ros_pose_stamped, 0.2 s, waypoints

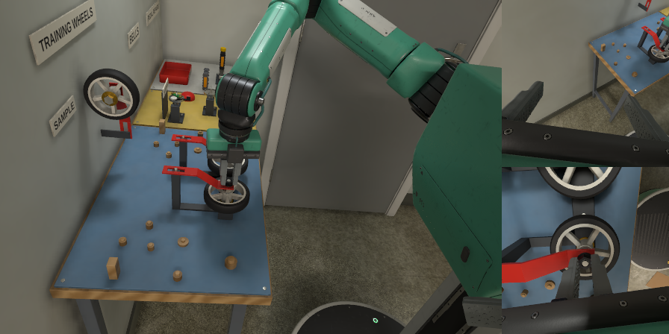R 519 -188 929, 1 0 -100, -99 -12 -1, 16. L 378 317 1208, 71 -39 -59, -59 -79 -18, 110. Base. Camera 552 392 1413, -11 -79 -61, -99 4 13
right_pose: {position: {x: 0.5195, y: -0.1878, z: 0.9291}, orientation: {x: -0.750, y: 0.662, z: 0.000, w: 0.004}}
right_gripper: {position: 0.0161}
left_pose: {position: {x: 0.3776, y: 0.3167, z: 1.2076}, orientation: {x: 0.833, y: -0.319, z: 0.448, w: 0.064}}
left_gripper: {position: 0.1100}
base: {forward: 0.0000, left: 0.0000, turn_left: 0.000}

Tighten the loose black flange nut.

right_pose: {position: {x: 0.5206, y: -0.1882, z: 0.9295}, orientation: {x: -0.746, y: 0.666, z: -0.003, w: 0.005}}
right_gripper: {position: 0.0000}
left_pose: {position: {x: 0.3778, y: 0.3164, z: 1.2076}, orientation: {x: 0.832, y: -0.320, z: 0.448, w: 0.064}}
base: {forward: 0.0000, left: -0.0001, turn_left: 0.000}
